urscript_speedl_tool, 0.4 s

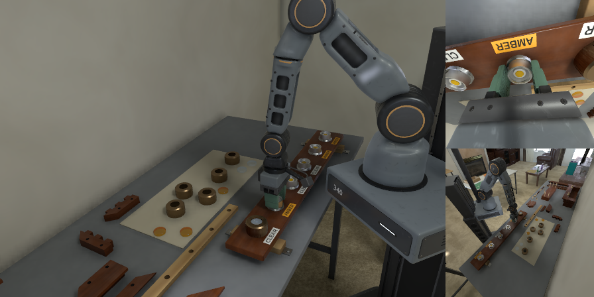R 115 609 867, 0 100 0, -51 0 -86, 41. Base. Camera 1474, -3 45 89, 100 6 0

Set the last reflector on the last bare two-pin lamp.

speedl(in_tool([0.000, 0.000, 0.001, 0.00, 0.00, 0.00]), a=5)
rq_move(112)
set_base([0.000, 0.000, 0.000])
